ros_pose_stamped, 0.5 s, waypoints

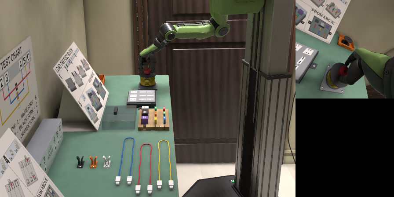R 364 -307 892, 0 0 -100, 88 -47 0, 17, tips 13 24 124, 16 68 125, 7 45 69, -10 42 62. Base. Camera 768 1626 1527, -19 -91 -37, -98 21 -2
pose: {position: {x: 0.3639, y: -0.3068, z: 0.8919}, orientation: {x: -0.856, y: -0.516, z: 0.001, w: 0.001}}
gripper: {position: 0.0175}
thumb: {thumb_x: 0.0135, thumb_y: 0.0239, thumb_z: 0.1245}
index: {index_x: 0.0161, index_y: 0.0682, index_z: 0.1250}
middle: {middle_x: 0.0066, middle_y: 0.0446, middle_z: 0.0693}
ring: {ring_x: -0.0099, ring_y: 0.0416, ring_z: 0.0622}
base: {forward: 0.0000, left: 0.0000, turn_left: 0.000}

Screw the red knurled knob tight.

pose: {position: {x: 0.3635, y: -0.3059, z: 0.8926}, orientation: {x: -0.857, y: -0.516, z: 0.002, w: 0.001}}
gripper: {position: 0.0221}
thumb: {thumb_x: 0.0033, thumb_y: 0.0223, thumb_z: 0.1238}
index: {index_x: 0.0270, index_y: 0.0709, index_z: 0.1251}
middle: {middle_x: 0.0066, middle_y: 0.0446, middle_z: 0.0685}
ring: {ring_x: -0.0099, ring_y: 0.0416, ring_z: 0.0623}
